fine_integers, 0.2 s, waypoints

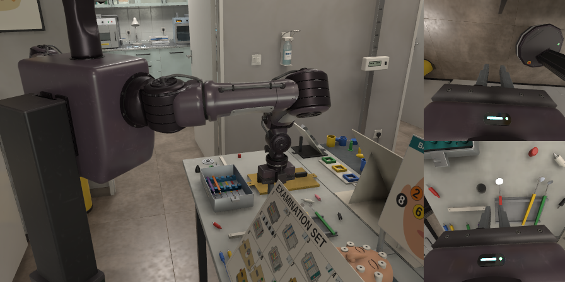R 458 -318 100, 0 0 -100, 75 -66 0, 16. L 457 345 164, 0 1 -100, -70 -71 -1, 24. Base. Camera -456 -710 709, 76 53 -38, 56 -83 -3
45770,-31780,10029,-28565,-12989,-22,1580,45749,34547,16431,-28989,11922,31,2406,0,0,0

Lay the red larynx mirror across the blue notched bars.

44110,-36792,8429,-28530,-13087,-35,1580,45749,34547,16431,-29033,12075,140,2406,1,0,5
